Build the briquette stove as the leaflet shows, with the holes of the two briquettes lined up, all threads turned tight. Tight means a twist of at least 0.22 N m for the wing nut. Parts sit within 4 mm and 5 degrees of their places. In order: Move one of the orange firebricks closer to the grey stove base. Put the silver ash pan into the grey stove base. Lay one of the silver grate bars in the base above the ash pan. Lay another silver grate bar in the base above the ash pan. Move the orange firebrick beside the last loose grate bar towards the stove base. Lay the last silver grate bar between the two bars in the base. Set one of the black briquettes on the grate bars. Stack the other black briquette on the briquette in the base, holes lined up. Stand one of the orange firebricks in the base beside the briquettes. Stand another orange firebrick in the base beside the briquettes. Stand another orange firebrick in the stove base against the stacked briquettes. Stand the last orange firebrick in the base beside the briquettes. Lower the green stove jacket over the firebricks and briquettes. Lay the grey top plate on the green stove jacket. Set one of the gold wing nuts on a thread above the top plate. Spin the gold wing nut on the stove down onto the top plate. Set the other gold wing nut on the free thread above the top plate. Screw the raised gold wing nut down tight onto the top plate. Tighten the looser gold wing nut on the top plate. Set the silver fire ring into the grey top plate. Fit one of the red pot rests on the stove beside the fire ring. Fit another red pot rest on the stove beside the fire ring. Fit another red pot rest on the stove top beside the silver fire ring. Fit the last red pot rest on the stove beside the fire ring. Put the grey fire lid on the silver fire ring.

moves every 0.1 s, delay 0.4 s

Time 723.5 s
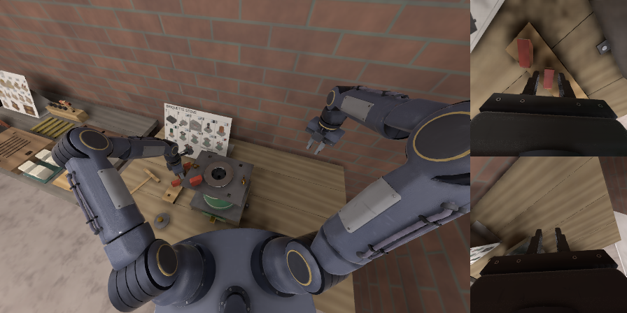C554 R580624350500600500565500424026e572535278 L427692363500600500541500409026e405577313

hold
L500487500
L501474500500502500500
L507464501500508500500
L512457501500516500500
L517450502500523500500
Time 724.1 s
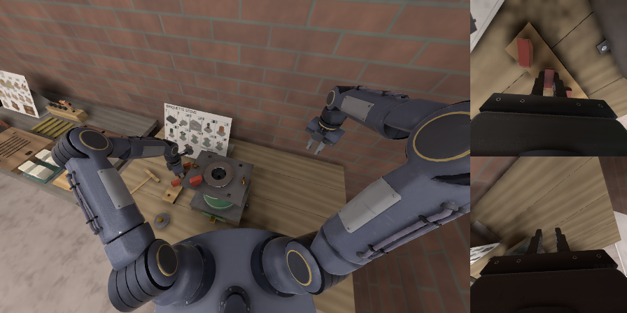C554 R580624350500600500565500424026e572535278 L427692362500600500541500409016e405576312

L520446503500527500500
L521444504500528500500
L521444504500528500500
L524445502500530500500e503487490
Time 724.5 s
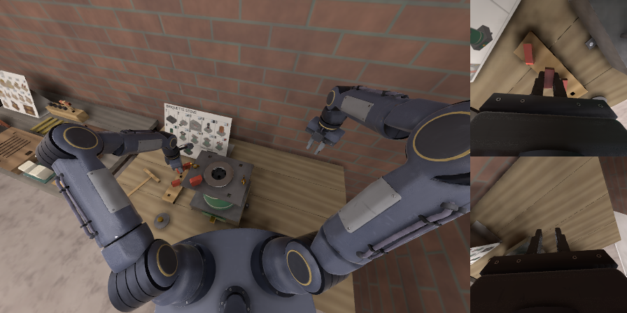C554 R580624350500600500565499424026e572535278 L429678363500600500530500405016e406569308

L527446500500531500500
L531453495500531500500
L538455491500533499500
L542463485500533500500
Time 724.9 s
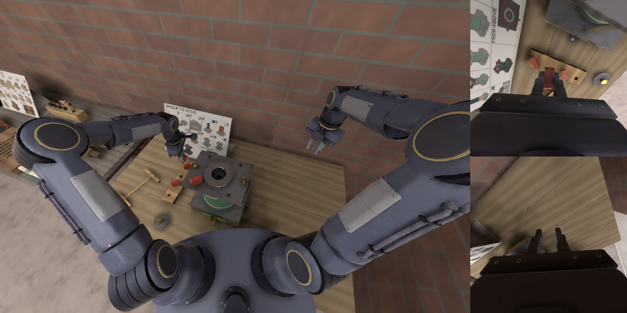C554 R580624350500600500565499424026e572535278 L440651365500600500482500402016e408558301

L545470482500532500500
L546480479500530500500
L542489478500525500500
L528503485500516500500
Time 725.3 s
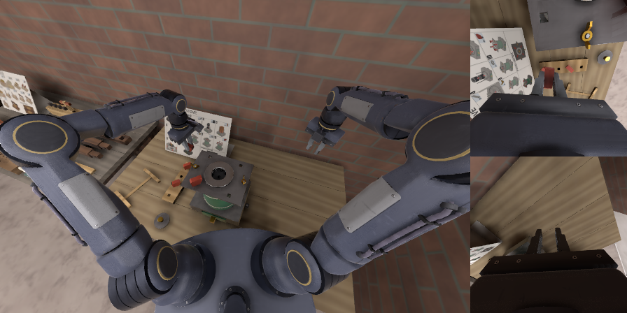C554 R580624350500600500565500424026e572535278 L452633363500600500443500418016e411555299

L512513493500507500500
L502513498
L500506499500500499500
L500502499
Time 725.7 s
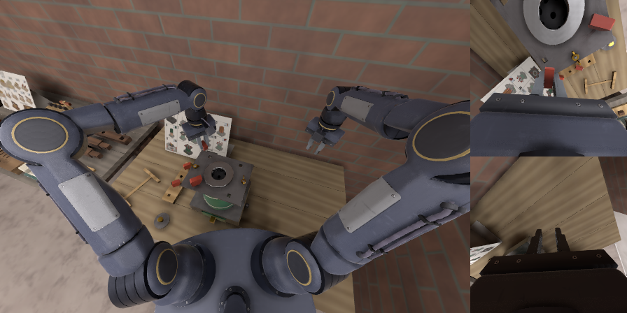C554 R580624350500600500565499424026e572535278 L471624355500600501413500451016e417552300

L500501499500500500500
hold
hold
hold
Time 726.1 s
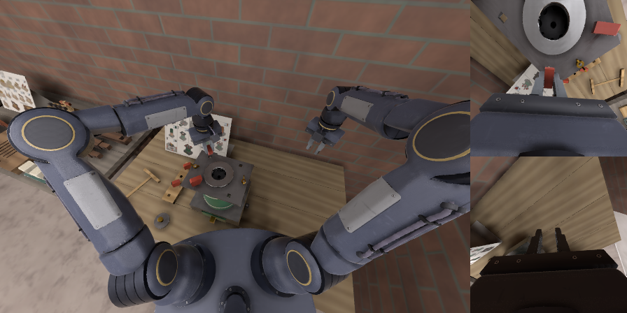C554 R580624350500600500565500424026e572535278 L475628353500600500410500456016e418553302

L500501498
L500504497
L499506496500501500500
L499506497
L500507498
